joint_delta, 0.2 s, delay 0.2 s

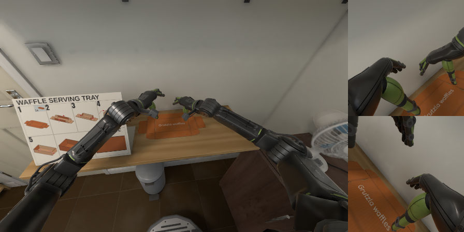R joints 57 39 -59 97 38 -44 30, 620 -108 94, 39 18 -90, 80 43 43, 96, tips 15 -12 123, 21 106 124, 4 106 125, -13 107 122, -28 104 102. L joints 51 25 -46 109 25 -58 41, 576 6 176, 44 -37 -82, -78 30 -55, 96, tips 15 12 123, 21 -106 124, 4 -106 125, -13 -107 122, -28 -104 102. Torso joints 410. Base. Head -7 42. Camera 107 -11 525, 74 -9 -67, -12 -99 0

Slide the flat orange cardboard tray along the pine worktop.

R506490491477521495486500t500500500i500500500m500500500r500500500l500500500 L519436442342453519447500t500500500i500500500m500500500 B500500500
